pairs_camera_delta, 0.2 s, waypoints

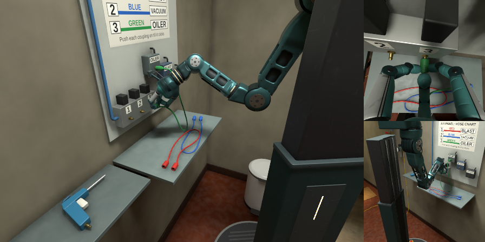R -103 -61 880, -44 63 65, 73 -18 66, 20, tips 0 -16 145, 14 8 149, 18 -11 99. Base. Camera 502, -2 -89 -45

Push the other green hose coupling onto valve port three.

position x=-15 y=-3 z=+9 rotation rx=+0.4 ry=-0.1 rz=+0.5 grip=-15 thumb thumb_x=+0 thumb_y=+3 thumb_z=-1 index index_x=-18 index_y=-11 index_z=-12 middle middle_x=+0 middle_y=+0 middle_z=+0 | base forward=+0 left=+0 turn_left=+0.0
